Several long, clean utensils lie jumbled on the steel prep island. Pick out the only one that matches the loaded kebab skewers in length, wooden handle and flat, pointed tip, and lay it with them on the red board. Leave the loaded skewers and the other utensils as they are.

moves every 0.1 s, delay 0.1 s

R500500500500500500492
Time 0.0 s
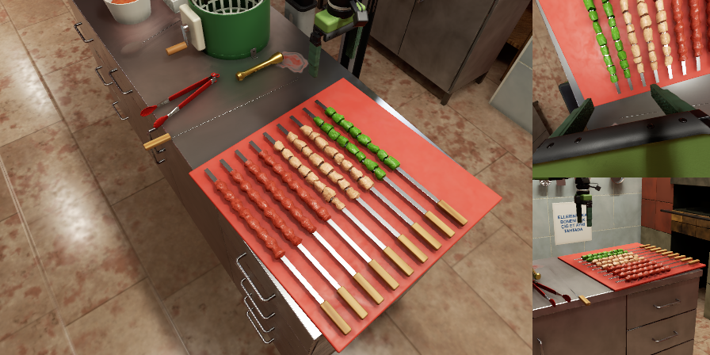C557 R540670441500600500418500443110e550603464

R499500496498502499500
R498500489496506497490
R494499480492510495500
R489498472489515494492
R483496467486518493500
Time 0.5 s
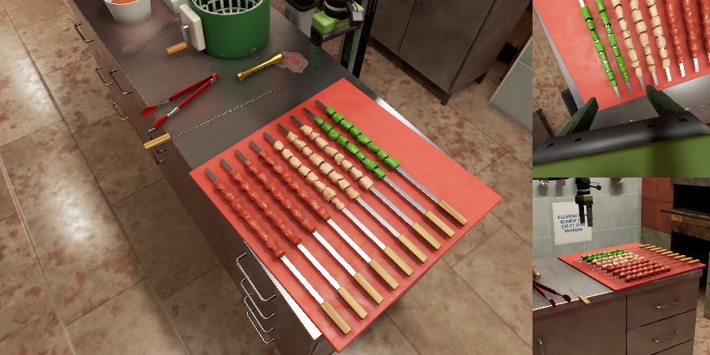C557 R538670436504600493413500451085e547603463

R478494465485519493492
R473492464484520494500
R468491465485520495492
R463490466485521497500
R458488468485521498491
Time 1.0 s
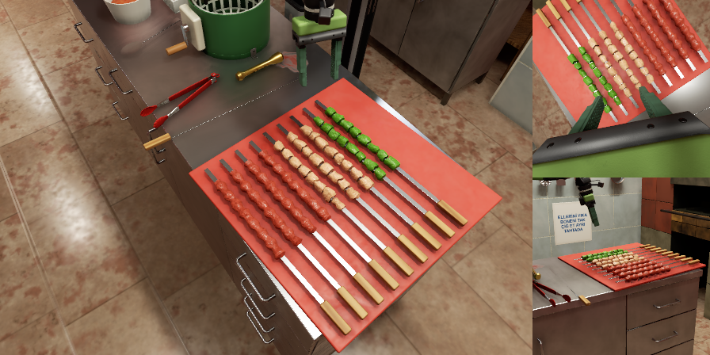C557 R527667422507595471403500477069e535603463

R453487470485521499500
R447486472485521499492
R443486476486522500500
R438486479487522501492
R434486484488523502500
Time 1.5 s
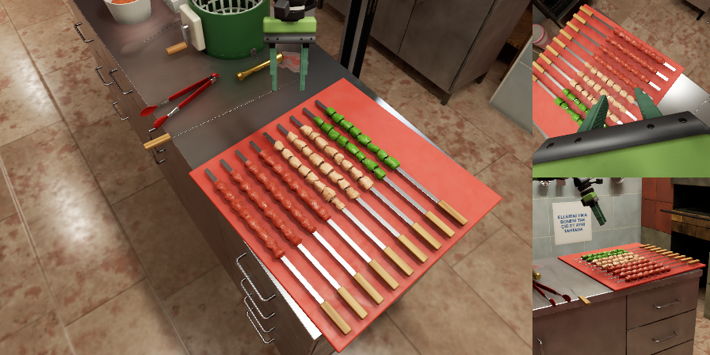C557 R506662411497588452400500508044e523603463

R431485488489523503500
R428486493489524503500
R426486498490524504500
R423487504491524504500
R423487508493524505500
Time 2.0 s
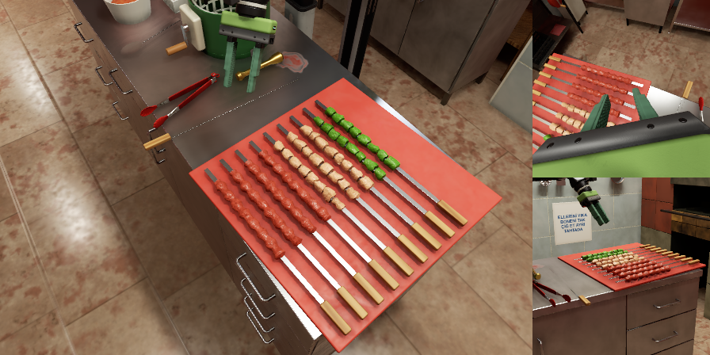C557 R477656408477580444408501539044e509603464

R423489514494525504500
R424490519495525504500
R425491524496525504500
R426492529497525504500
R432494531498524504500
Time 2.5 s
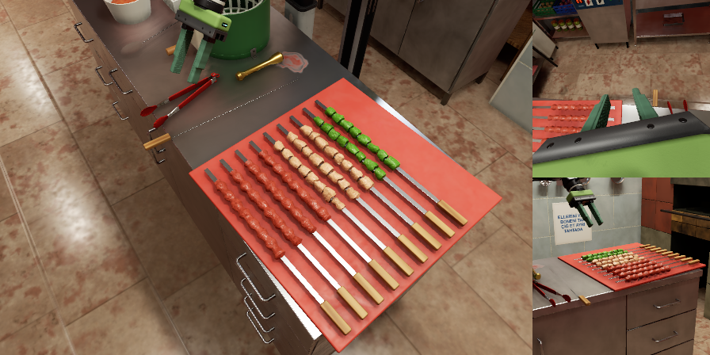C557 R443652416453574452429501570044e494603465

R440496531499522503500
R453497527500518502500
R465498522500514502500
R478499515500509501500
R489499508
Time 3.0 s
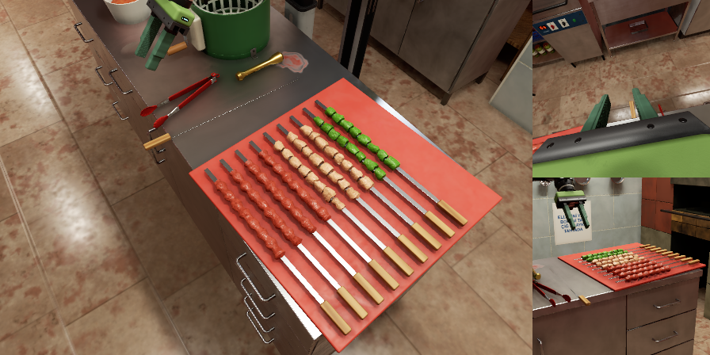C557 R426652426443573463446500584044e484603467

hold
R499500501
hold
hold
hold
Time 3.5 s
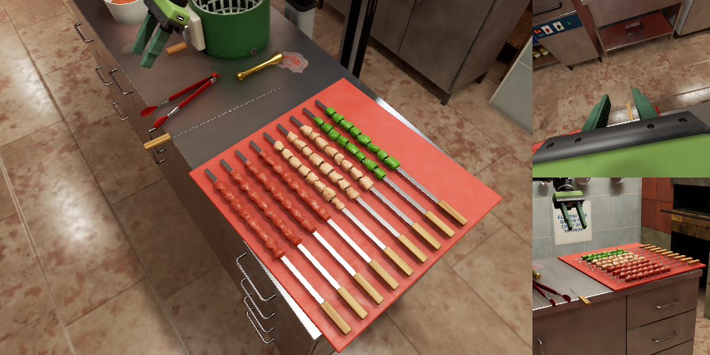C557 R426652426442573463446500584044e483603467

R500503500e501503500
R500507500e501508500
R500513500e501514500
R500519500e500520500
R500525500e500524499
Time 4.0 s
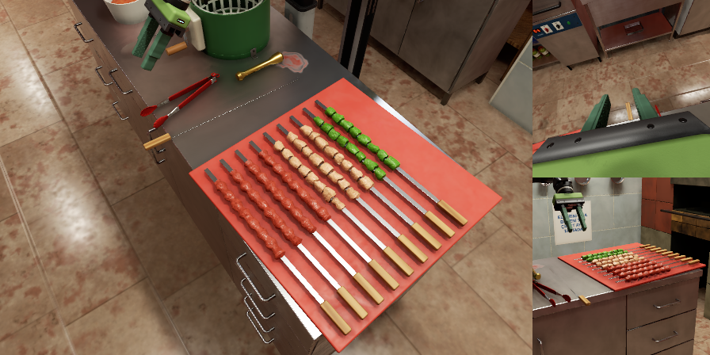C557 R426655426442573463446500584044e483606467

R500531500e499528499
R500536500e497529497
R500536500e497530498
R500535500e498530498
R501533500e500530499
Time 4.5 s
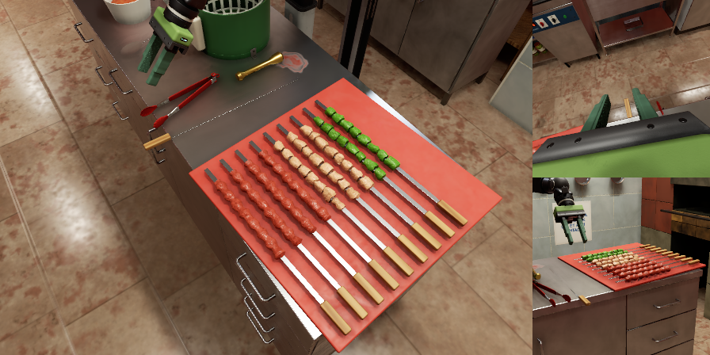C557 R426669426443574464446500584044e482618467

R501534500e499530499
R500533499e500530499
R500533499e499530499
R500533499e500530499
R500533500e500530500
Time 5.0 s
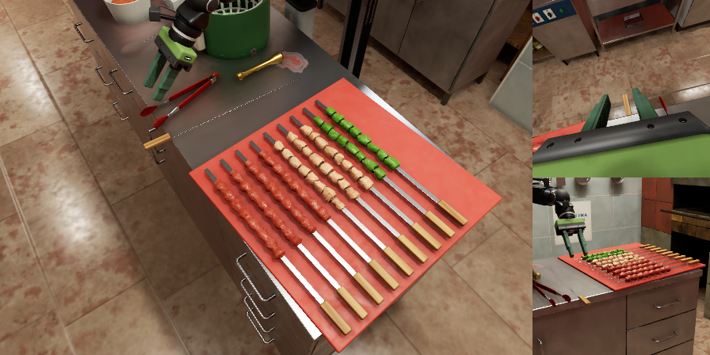C557 R426680426443574464446500584044e482631467

R500533500e500530500
R500532500e500530500
R500533500e500530499
R500533500e500530500
R500533500e500530499
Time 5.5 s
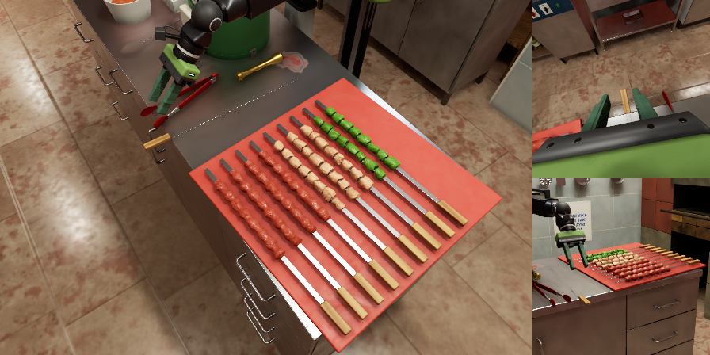C557 R426693426443574464446500584044e482643467

R500533500e500530500
R501533500e500530499
R501533500e500530500
R500532500e500530500
R500531500e500530500
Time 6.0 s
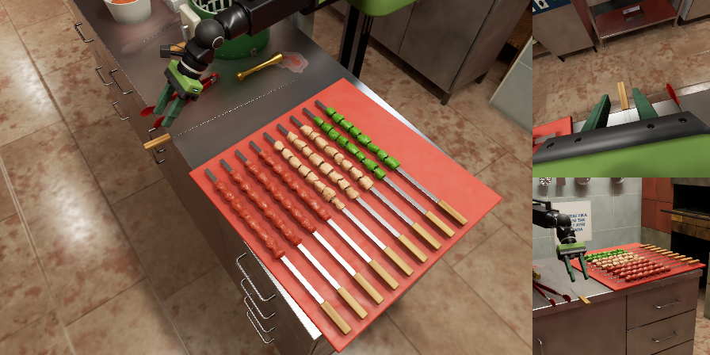C557 R426706426443574464446500584044e483656467

R500529500e502530501
R500524500e503527501
R500518500e502520501
R500510500e501512500
hold
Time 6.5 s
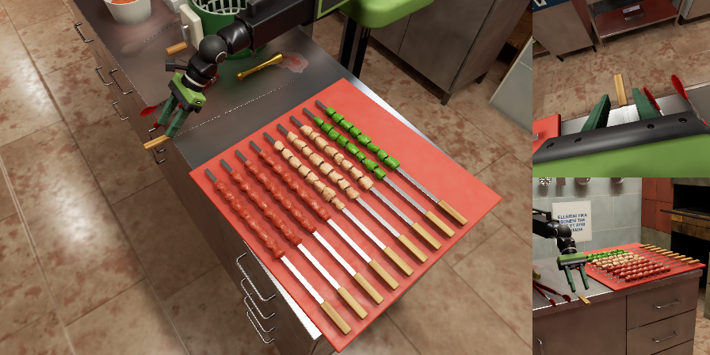C557 R426714426442573463446500584044e483666467

hold
hold
R497505497502500498500
R494509494503500495500
R491513492504500493500
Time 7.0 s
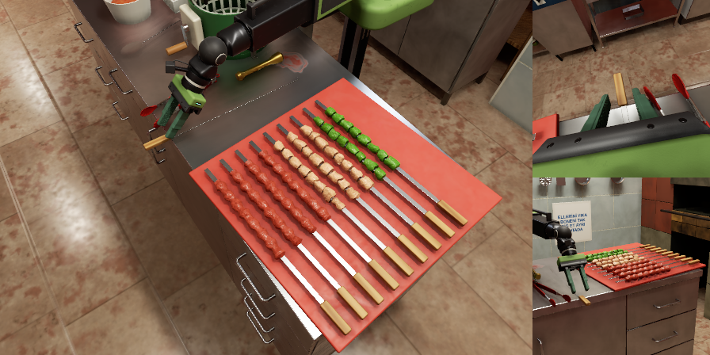C557 R425716425444575465446500584044e482666466

R490514492505499492500
R491512493505499493500
R492510495504499494500
R494507496503500496500
R496505498502500497500
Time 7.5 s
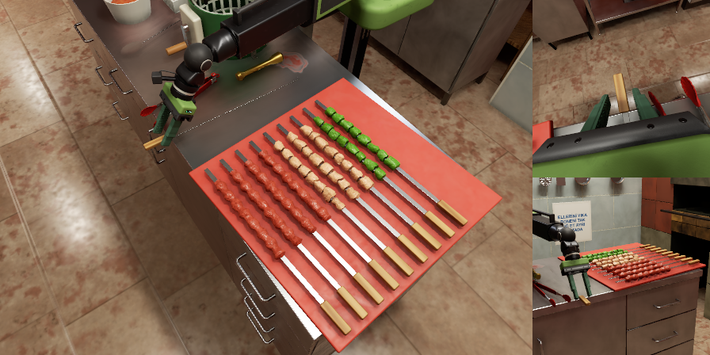C557 R421720423451581468446500584044e473666460

hold
hold
hold
R500500499500500500460
R500500499500500500460
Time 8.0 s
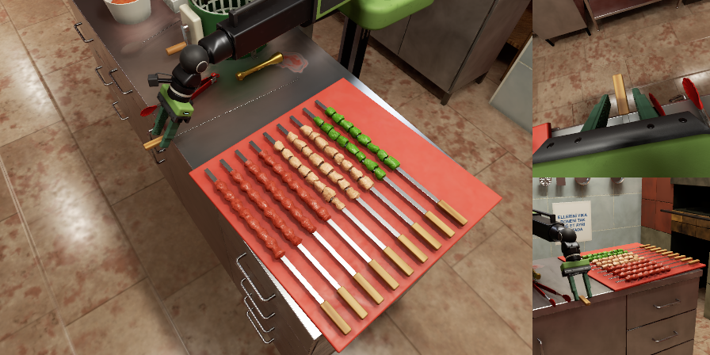C557 R421721422452582469446500584029e472666459

R500500499500500500464
R500500500
hold
hold
R500498500
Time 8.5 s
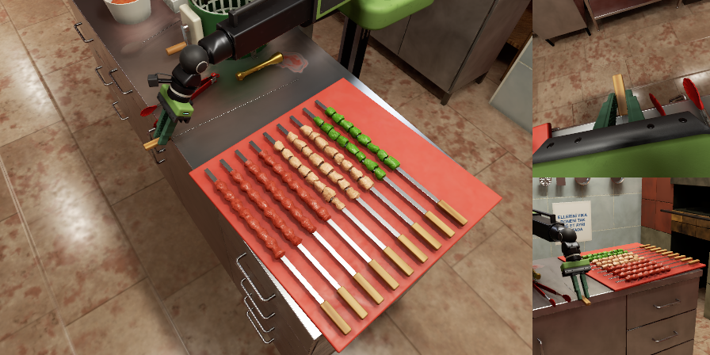C557 R421721422452582469446500584019e472666459

R500491500e500492500
R500482500e500483500
R500473500e502475501
R500466500e503471502
R500464500e504470503
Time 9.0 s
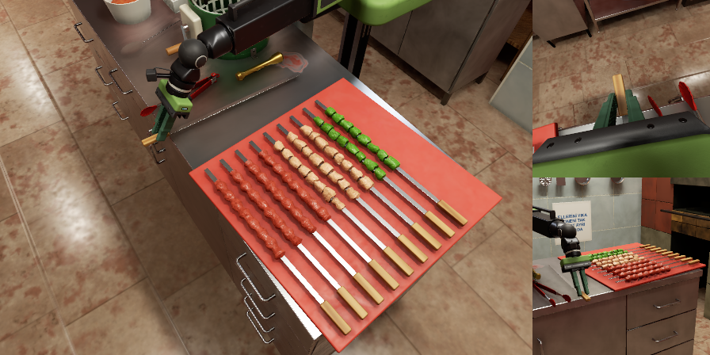C557 R421713422451582469446500584019e472659459

R501464500e503470502
R501468500e501470500
R500475500e497473498
R500485500
hold
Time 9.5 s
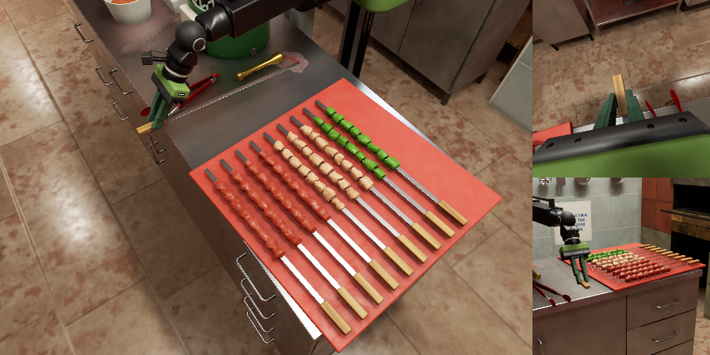C557 R421702422452582469446500584019e472647459

hold
hold
R512500492500497500500
R525500484500493500500
R542500474500489500500
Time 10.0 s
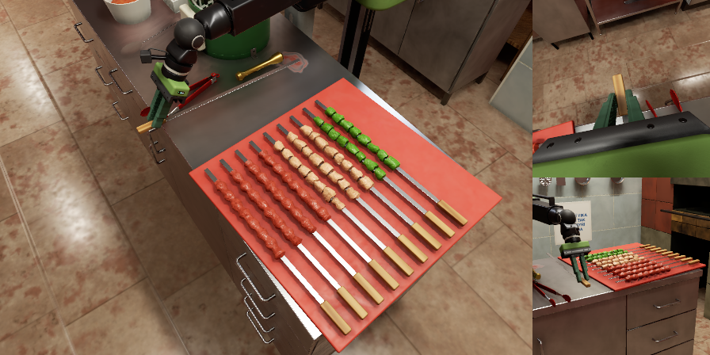C557 R425702420453582467442500582019e474647459

R553500468500486499500
R560500464500484499500
R563500464500484499500
R565500465500483499500
R566500466500483499500
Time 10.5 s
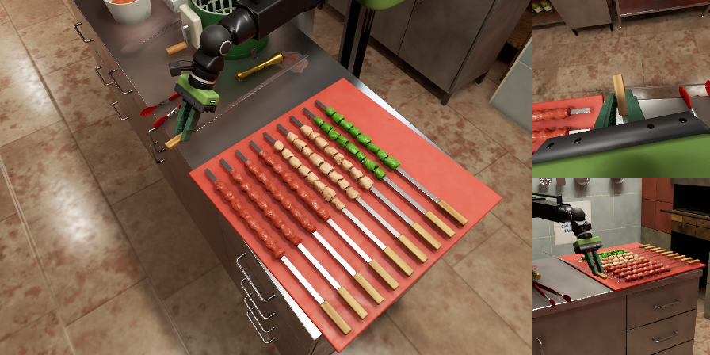C557 R449702406462582458426500567019e490647453

R566500467500483499500
R567500469501484499500
R568500470500484499500
R568500471500483500500
R568501472500483500500
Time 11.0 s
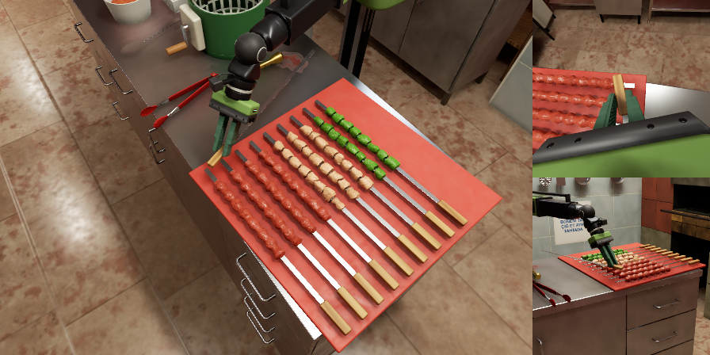C557 R474702394471582451414500550019e508647447

R569501474500483500500
R570501475500484499500
R570500477500484499500
R570500478500484499500
R570500479500483499500
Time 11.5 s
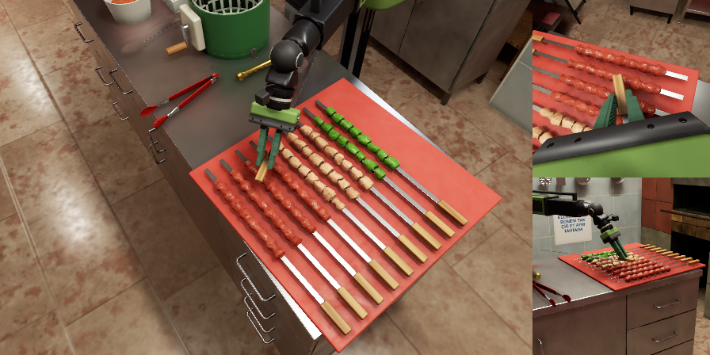C557 R505702383484582445404500527019e526647442

R571500480500483499500
R571500482500483499500
R572500483500483500500
R572500485500483500500
R572500486500483500500
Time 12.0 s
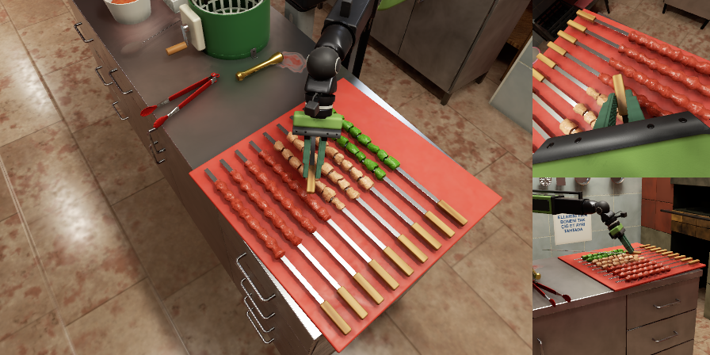C557 R532702377496582443400500506019e544647438

R572500487500484499500
R572500489500484499500
R573500490500483499500
R573501492500483500500
R574501493500483500500
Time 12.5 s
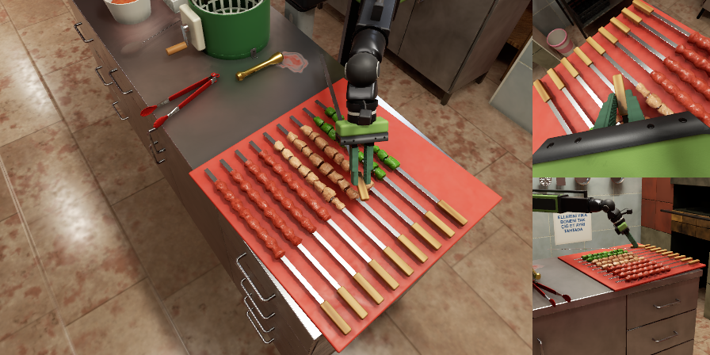C557 R561702372510582444402500483019e561647434

R574500494500483500500
R573500495500483499500
R573499497500482499500
R573500499501482499500
R573500500501482500500
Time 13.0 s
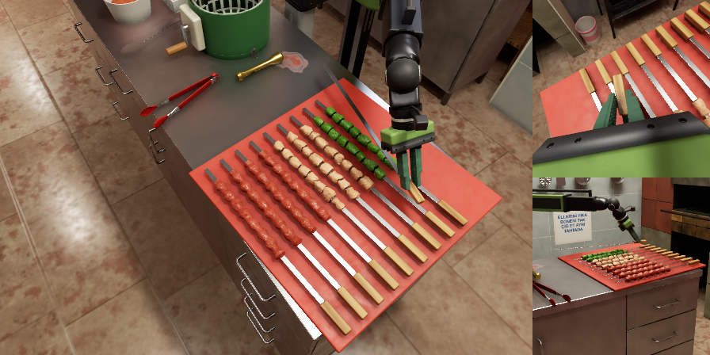C557 R591702371523582448409500459019e579647430

R573500501500483500500
R567499502500484500500
R558500503500486499500
R545499503500489499500
R532500503500492499500
